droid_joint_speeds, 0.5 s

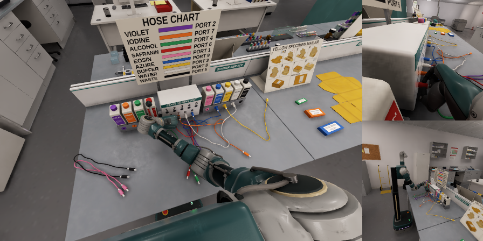R joints 26 0 -43 72 -34 -104 140, 571 -82 850, 51 -16 -85, -14 -98 10, 0, tips 13 38 106, 18 59 108, 6 45 63, -10 43 56, -22 42 51. Torso joints 803. Base. Head -15 56. Camera 122 -20 1512, 54 -14 -83, -26 -97 0

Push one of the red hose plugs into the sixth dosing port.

[-0.01, 0.00, 0.00, 0.04, -0.01, -0.03, -0.02, 0.85, -0.006, -0.057, 0.026, -0.012, 0.053, 0.024, 0.000, -0.002, 0.016, 0.000, -0.003, 0.015, 0.000, -0.004, 0.016, 0.000, -0.001, 0.000, -0.001, 0.00, 0.00]
